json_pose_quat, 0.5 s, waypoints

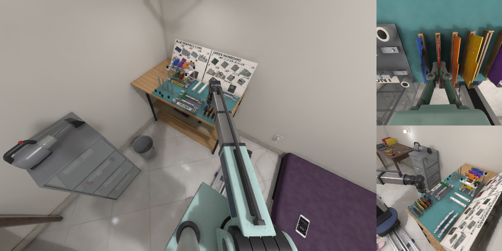R 697 454 54, 0 1 -100, 0 -100 -1, 0. Base. Camera 15 210 826, 47 32 -82, 56 -83 0
{"arm": {"position": [0.697, 0.454, 0.054], "rotation": [0.003, -1.000, -0.001, -0.001], "gripper": 0.000}, "base": [0.000, 0.000, 0.000]}

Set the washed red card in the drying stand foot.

{"arm": {"position": [0.698, 0.459, 0.104], "rotation": [0.001, -1.000, -0.001, -0.001]}}
